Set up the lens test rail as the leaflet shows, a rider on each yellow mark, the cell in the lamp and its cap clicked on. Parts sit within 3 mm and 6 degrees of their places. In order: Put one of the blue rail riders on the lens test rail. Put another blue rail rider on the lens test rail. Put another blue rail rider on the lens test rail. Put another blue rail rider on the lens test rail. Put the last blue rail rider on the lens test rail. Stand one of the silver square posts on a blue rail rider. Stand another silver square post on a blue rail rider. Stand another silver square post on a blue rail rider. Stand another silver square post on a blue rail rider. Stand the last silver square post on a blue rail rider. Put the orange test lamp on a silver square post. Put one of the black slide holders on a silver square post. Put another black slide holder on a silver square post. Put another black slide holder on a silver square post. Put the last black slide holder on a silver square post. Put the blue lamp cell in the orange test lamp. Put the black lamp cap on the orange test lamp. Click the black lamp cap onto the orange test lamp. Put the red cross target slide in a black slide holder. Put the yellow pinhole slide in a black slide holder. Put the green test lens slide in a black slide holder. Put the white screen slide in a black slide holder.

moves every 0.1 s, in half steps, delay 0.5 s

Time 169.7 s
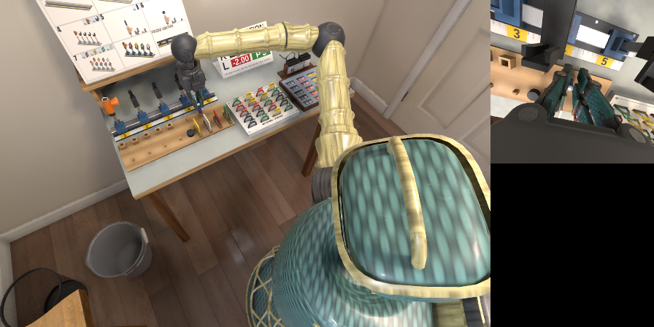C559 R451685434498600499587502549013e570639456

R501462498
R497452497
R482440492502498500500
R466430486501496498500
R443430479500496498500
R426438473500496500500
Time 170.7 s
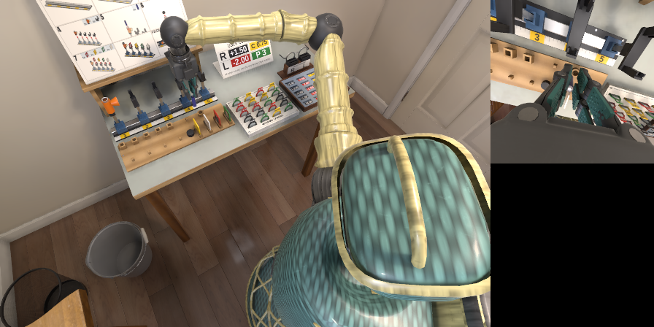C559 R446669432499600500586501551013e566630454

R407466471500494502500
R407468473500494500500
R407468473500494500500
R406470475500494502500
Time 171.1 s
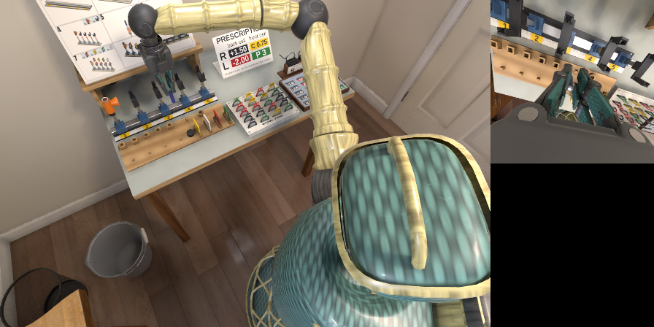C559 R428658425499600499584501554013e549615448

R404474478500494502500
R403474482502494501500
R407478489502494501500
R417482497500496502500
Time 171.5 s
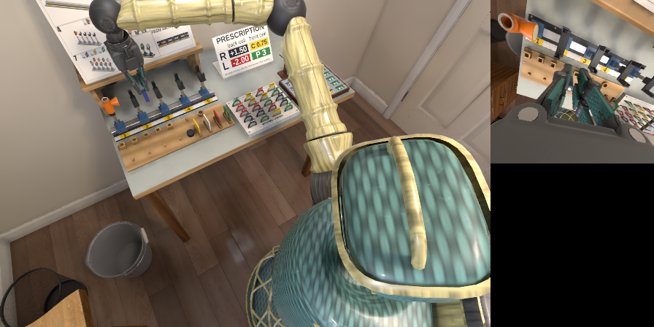C559 R408650419500600499581501558013e529605439

R442488508500498502500
R466494514500498502500
R487496513
hold
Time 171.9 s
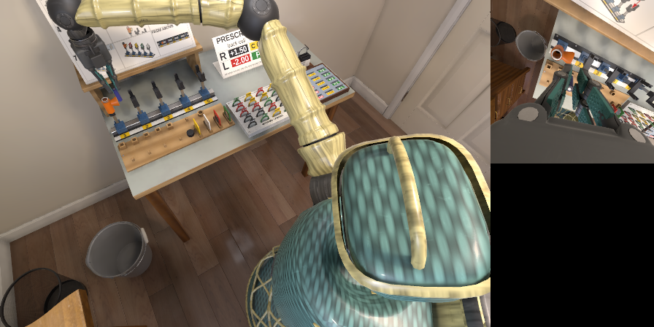C559 R387645414500600499579501562013e509601427

hold
hold
hold
R500500500
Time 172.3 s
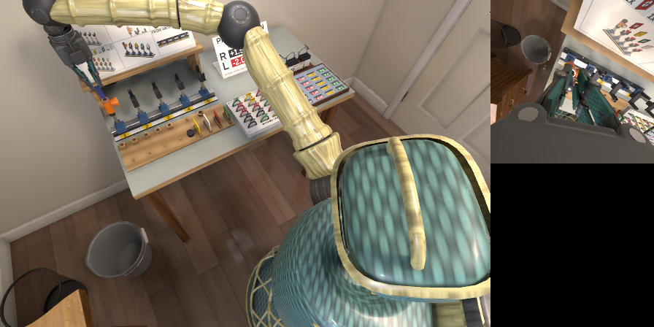C559 R376642416499600499577502564013e496601419

hold
hold
R500500500
hold
hold
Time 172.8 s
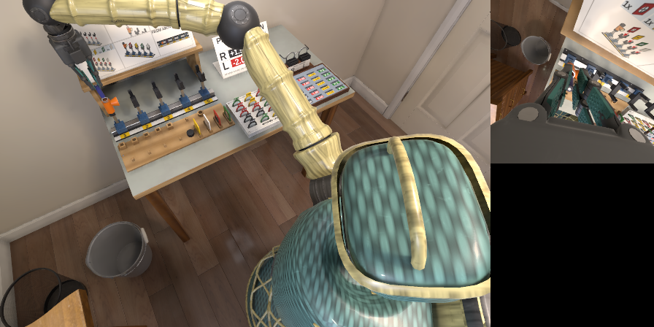C559 R376643416499600499577502564013e496602419

hold
R501506498502500500500
R500512500
R500518500
R498520499
R493522496
R490524492
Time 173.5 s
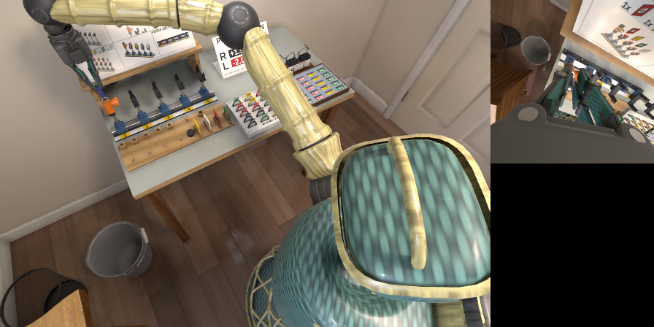C559 R376643416499600499577502564013e496602419

R492526494
R498528499
R500524500
R501520498
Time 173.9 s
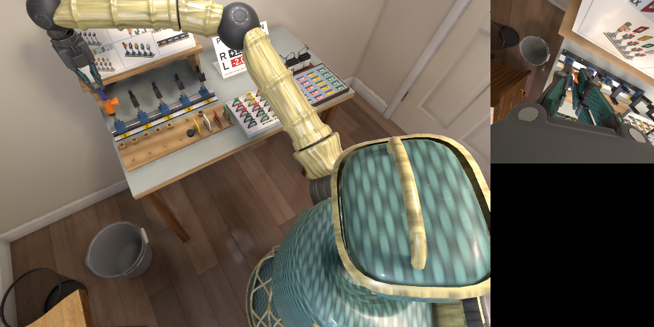C559 R376647417499600500577501564013e496603420

R501512498
R500508500
hold
hold
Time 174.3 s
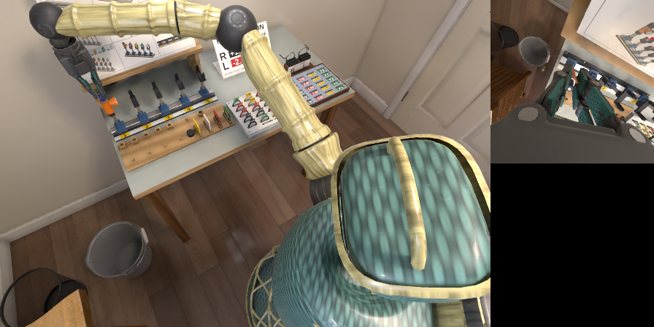C559 R374652416499600500577501564013e494605421

hold
hold
hold
R501498498
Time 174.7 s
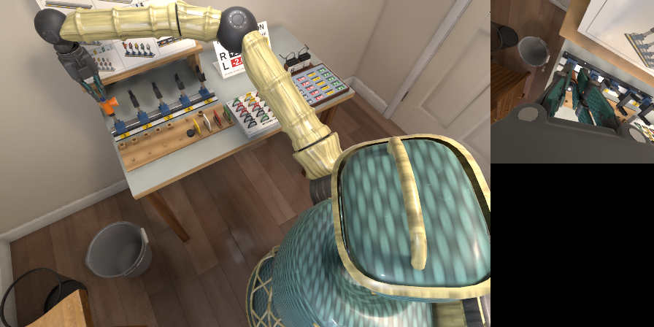C559 R374656416499600500577501564013e495606422

hold
hold
hold
R500498498500500500512
hold
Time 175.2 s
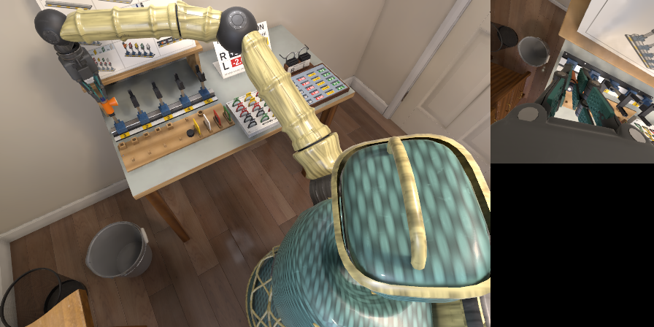C559 R374656416499600500577501564013e495606422

hold
hold
R500500500
hold
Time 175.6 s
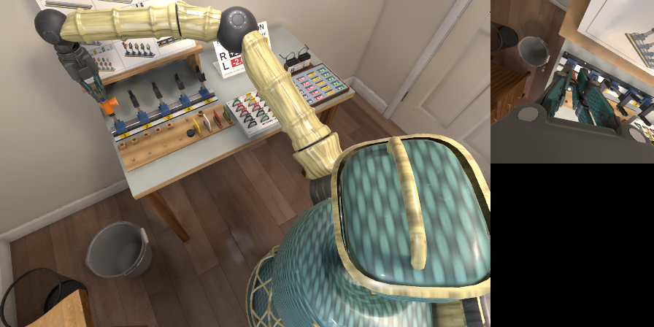C559 R374656416499600500577501564013e495606422

hold
hold
hold
R506486492500506500500
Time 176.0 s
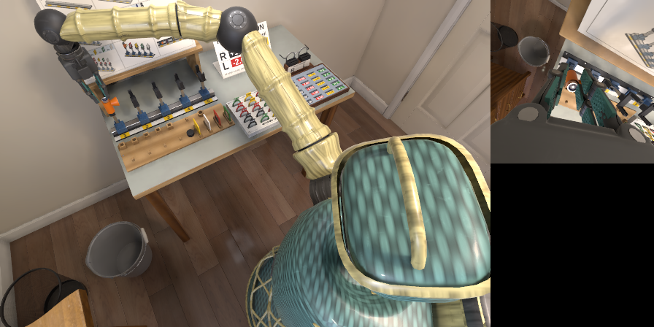C559 R374656416499600500577501564025e495606422

R517476484500514500503
R538472477500526500500
R557478472500534500503
R568492473500538500500
R569510477500538498503
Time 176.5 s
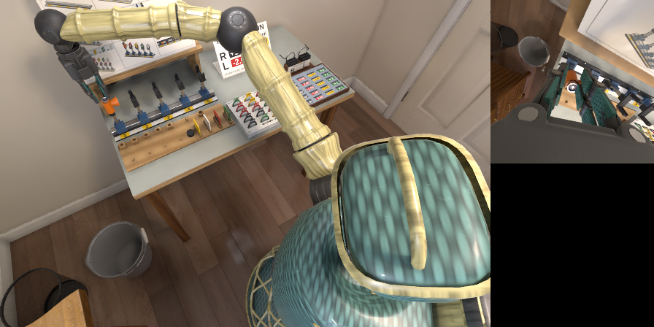C559 R374656416499600500578501563025e495606422

R564522483500538498500
R562528485500538500500
R561530487498540500500
R559530490498538499504
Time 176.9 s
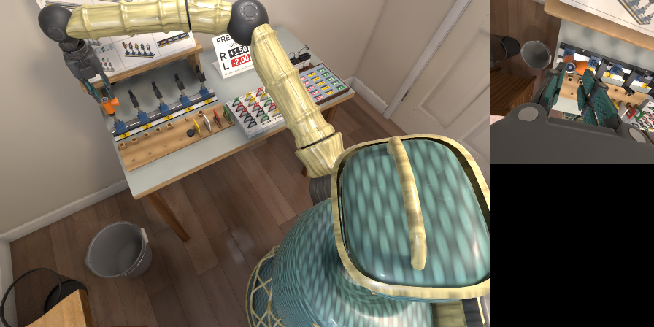C559 R383651411499600500589501546030e502602424

R557532490500538498500
R555532491500538500503
R555534491500538498500
R554536493498538499500
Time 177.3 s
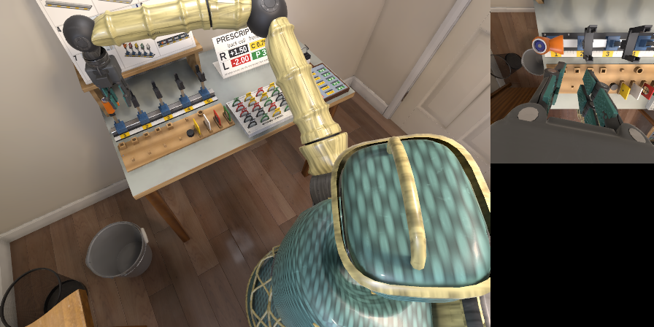C559 R397656407498600501598502519033e515600430

R554538493500540500500
R554536493500540500500
R554538493500538498500
R554540493500538498503
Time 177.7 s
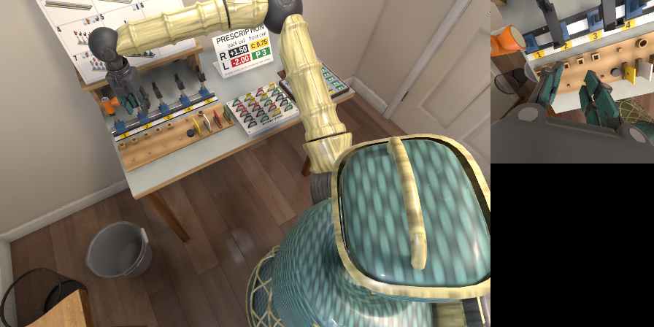C559 R410663406498600500599502490040e526601435

R556542493500538500503
R558542494500538500500
R558544494500538498500
R556546495500536498500
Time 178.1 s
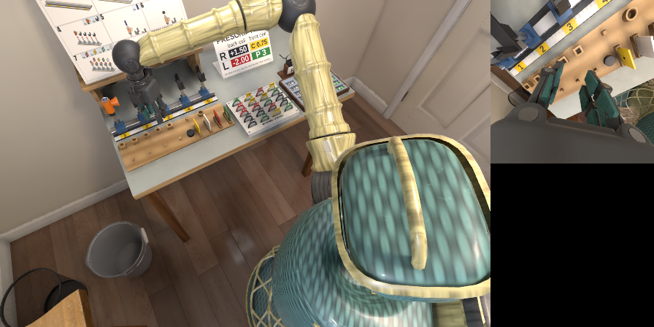C559 R421671404498600500592502461040e536603439

R544538496500528500500
R532524496500518500500
R516512498500508500500
hold
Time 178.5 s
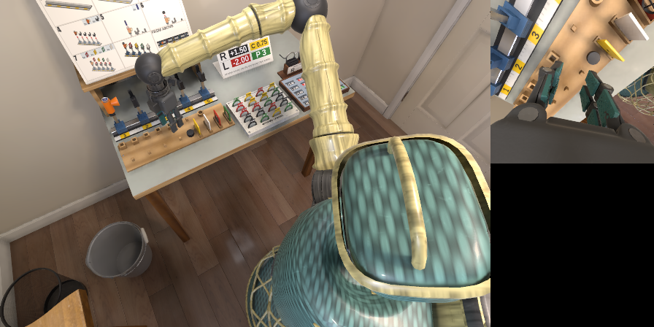C559 R434681403499600500577501436043e545606443

R501500498500500498500
hold
hold
hold
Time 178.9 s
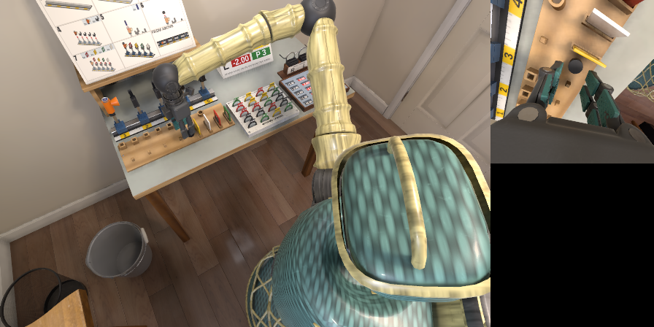C559 R442688403498600500564501423043e553611446

R498512499
R498524499500502502500
R498530499
R500526498
R500516500
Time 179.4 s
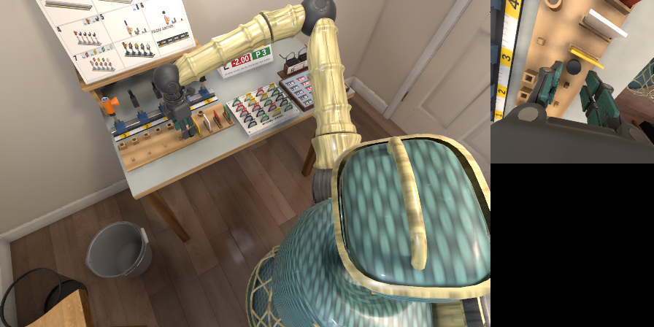C559 R443688403499600500564501423043e554611447

R500508500
hold
R500500498
R500500498500500500460
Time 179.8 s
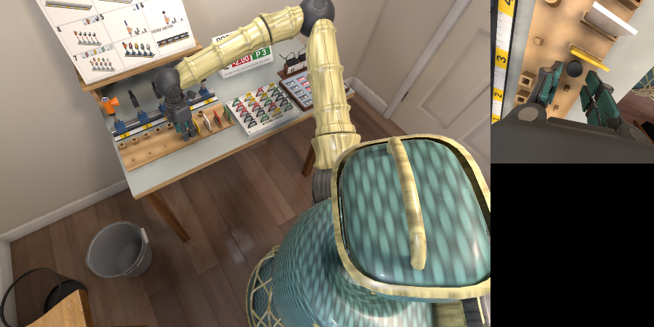C559 R442693403499600500563501422043e553612447

R500500498500500500460
R500498500500500500460
R500498500500500500472
hold
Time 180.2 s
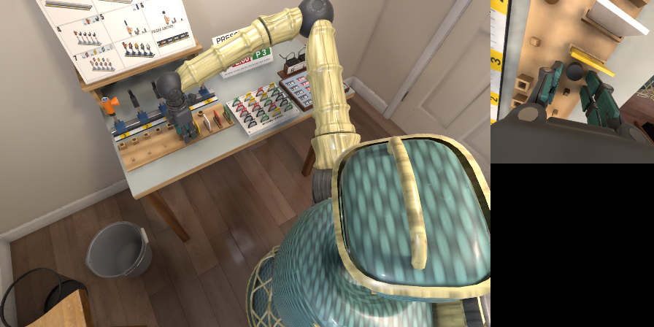C559 R442695403498600500563501422043e552613447

hold
R500488498
R500472498
R492448500500494500500
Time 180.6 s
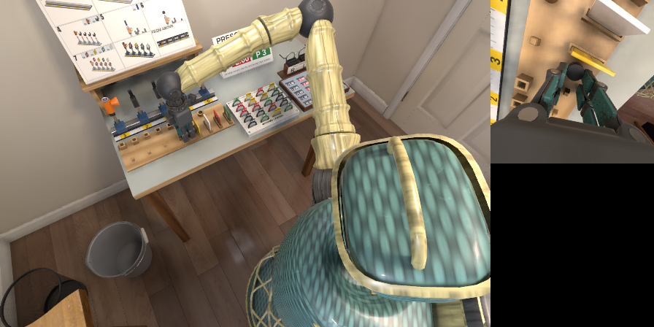C559 R442695403498600500563501422028e552613447

R480430501500490500500
R457420502500488502500
R438418507501486504500
R424426508501482504500
R414432508499482504500
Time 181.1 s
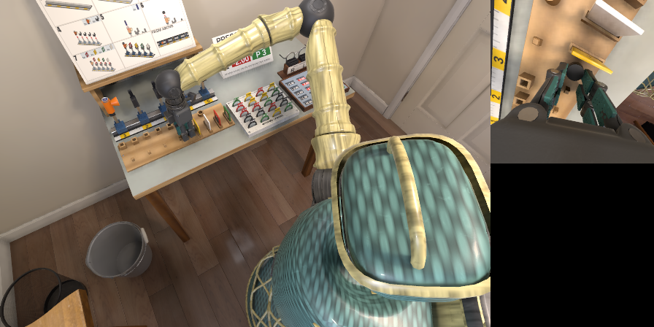C559 R442693403498600500563501422028e553612447

R408442510499482504500
R406448510499482504500
R404452511499482504500
R402458511499482504500
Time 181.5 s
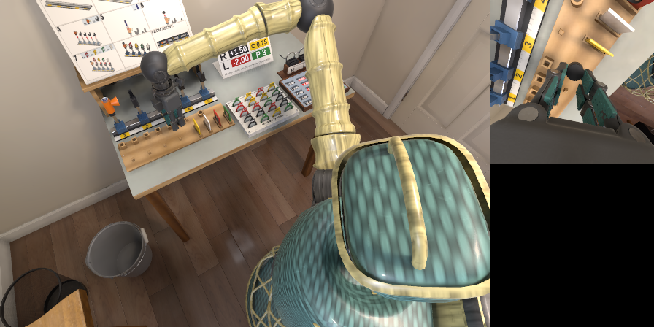C559 R434676404497600500570502428028e549605443

R398462512501484506500
R398466510501484506500
R399470510501484504500
R408478512499486504500
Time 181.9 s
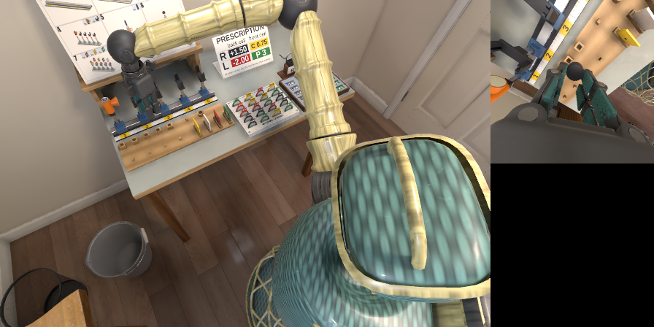C559 R415663406495600498579503439028e534599437

R432490508499492504500
R460500505501496504500
R484502502
R494500501
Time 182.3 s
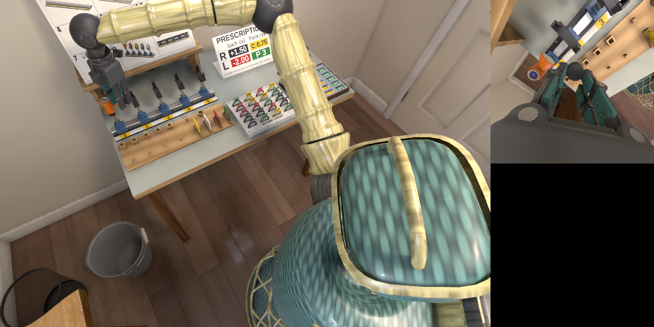C559 R393654408493600497586504450028e516597428

hold
hold
R501500498
hold
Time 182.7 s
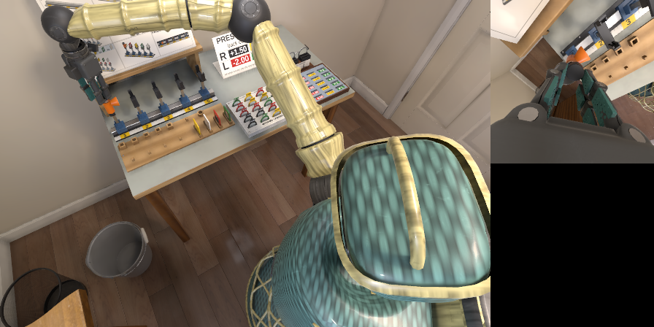C559 R378652410492600495590506456028e503599422

hold
hold
R502506500500498498500
R501514498
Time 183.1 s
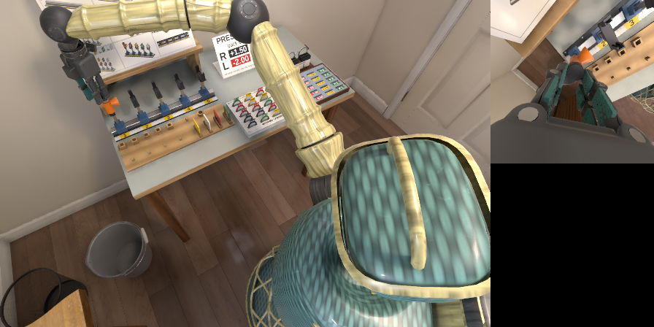C559 R377652410491599496590506456028e502599422

R501518498
R500516498502500500500
R500510498
R500506498
R497502497501500496500
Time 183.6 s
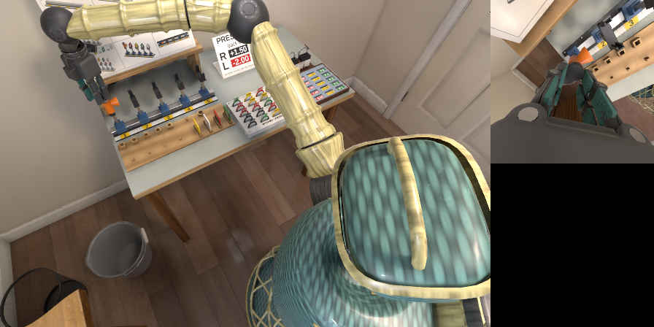C559 R377653410492600495590505457028e502599422

R493502496504500493500
R490502492506500490500
R492502494506500490500
R495508497
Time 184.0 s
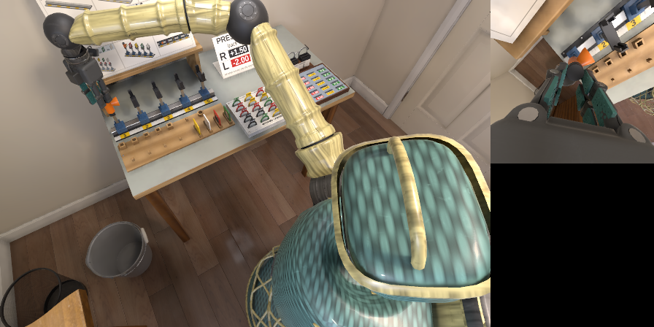C559 R377656410492600496590505457028e502600422

R498516499501500498500
R500518500
R500522500
R500522500
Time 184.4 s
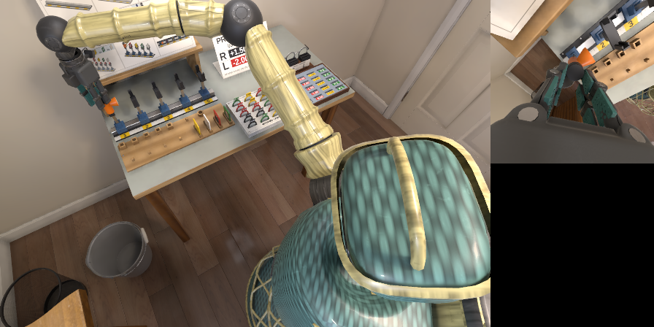C559 R375657409498600499590502457028e498600420

hold
R500506502
R500496502
R500490500
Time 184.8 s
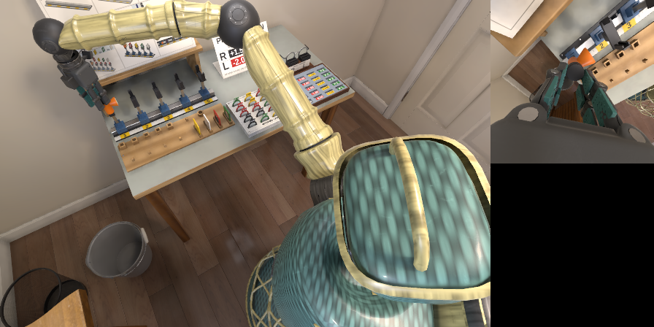C559 R375658408499600501590501457028e495600418

R500486498
R500486498
hold
hold
